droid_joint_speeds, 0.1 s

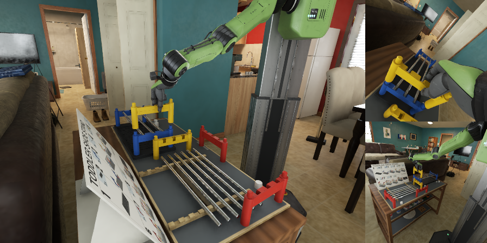R joints 31 46 33 -94 112, 320 -668 221, -10 -2 -99, -84 -54 10, 12, tips 15 38 125, 21 66 126, 3 65 130, -10 40 66. Torso joints 901. Base. Camera 1081 -553 441, -94 -2 -34, -3 100 3

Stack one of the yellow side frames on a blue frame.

[0.01, 0.00, -0.01, 0.00, -0.01, 1.00, 0.000, 0.000, 0.000, 0.000, 0.000, 0.000, 0.000, 0.000, 0.000, 0.000, 0.000, 0.000, -0.026, 0.000, 0.000, 0.00]
